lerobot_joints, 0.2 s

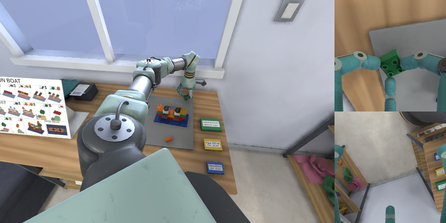R joints 113 35 -79 105 -116 136 114, 426 -153 382, 0 0 -100, 0 100 0, 142, tips 0 -82 147, 71 41 147, -71 41 147. L joints 71 59 -76 52 -126 98 -145, 515 585 53, 0 0 -100, -29 -96 0, 33, tips 0 25 133, 21 -12 133, -21 -12 133. Torso joints 335. Base. Head 59 46. Camera 67 71 611, 35 60 -72, 86 -51 0
{"right_j1.pos": 112.7, "right_j2.pos": 35.0, "right_j3.pos": -79.2, "right_j4.pos": 105.1, "right_j5.pos": -116.2, "right_j6.pos": 136.4, "right_j7.pos": 114.3, "right_grip.pos": 100, "right_thumb_x.pos": 0.0, "right_thumb_y.pos": -81.8, "right_thumb_z.pos": 146.7, "right_index_x.pos": 70.7, "right_index_y.pos": 40.8, "right_index_z.pos": 146.7, "right_middle_x.pos": -70.7, "right_middle_y.pos": 40.8, "right_middle_z.pos": 146.7, "left_j1.pos": 70.5, "left_j2.pos": 59.1, "left_j3.pos": -75.7, "left_j4.pos": 51.8, "left_j5.pos": -126.4, "left_j6.pos": 98.2, "left_j7.pos": -145.1, "left_grip.pos": 23, "left_thumb_x.pos": 0.0, "left_thumb_y.pos": 24.6, "left_thumb_z.pos": 132.8, "left_index_x.pos": 21.3, "left_index_y.pos": -11.9, "left_index_z.pos": 132.8, "left_middle_x.pos": -20.9, "left_middle_y.pos": -11.9, "left_middle_z.pos": 133.2, "t1.pos": 335.3, "forward.pos": 0.0, "left.pos": 0.0, "turn_left.pos": 0.0, "pan.pos": 59.3, "tilt.pos": 46.0}

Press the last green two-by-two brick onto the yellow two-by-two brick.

{"right_j1.pos": 112.7, "right_j2.pos": 35.0, "right_j3.pos": -79.2, "right_j4.pos": 105.2, "right_j5.pos": -116.2, "right_j6.pos": 136.4, "right_j7.pos": 114.4, "right_grip.pos": 100, "right_thumb_x.pos": 0.0, "right_thumb_y.pos": -81.8, "right_thumb_z.pos": 146.7, "right_index_x.pos": 70.7, "right_index_y.pos": 40.8, "right_index_z.pos": 146.8, "right_middle_x.pos": -70.7, "right_middle_y.pos": 40.8, "right_middle_z.pos": 146.8, "left_j1.pos": 72.6, "left_j2.pos": 66.2, "left_j3.pos": -76.7, "left_j4.pos": 69.1, "left_j5.pos": -127.6, "left_j6.pos": 102.5, "left_j7.pos": -141.8, "left_grip.pos": 12, "left_thumb_x.pos": 0.0, "left_thumb_y.pos": 19.1, "left_thumb_z.pos": 129.7, "left_index_x.pos": 13.3, "left_index_y.pos": -7.9, "left_index_z.pos": 128.7, "left_middle_x.pos": -12.7, "left_middle_y.pos": -7.2, "left_middle_z.pos": 128.2, "t1.pos": 335.3, "forward.pos": 0.0, "left.pos": 0.0, "turn_left.pos": 0.0, "pan.pos": 59.3, "tilt.pos": 46.0}
